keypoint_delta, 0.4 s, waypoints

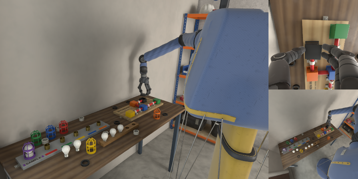R 138 635 1774, 10 100 0, 73 -7 -68, 53, tips 0 -38 176, 15 38 178, -15 38 178. Base. Camera 744, 2 32 95, 100 -5 0

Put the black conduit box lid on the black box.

R499521495511500486492501510t500508499i500494499m500494499 B500500500
